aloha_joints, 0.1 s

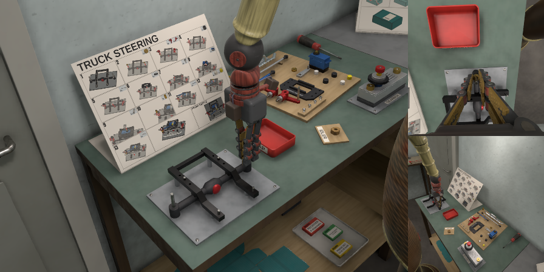R joints -34 28 37 97 0 18 -61, 442 278 938, -1 -1 -100, -100 -8 1, 15. Torso joints 415. Base. Camera -200 773 1621, 68 -40 -61, -55 -83 -7
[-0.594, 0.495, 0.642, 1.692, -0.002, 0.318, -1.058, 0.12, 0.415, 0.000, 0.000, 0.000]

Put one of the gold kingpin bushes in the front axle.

[-0.594, 0.504, 0.645, 1.687, -0.004, 0.310, -1.055, 0.10, 0.415, 0.000, 0.000, 0.000]
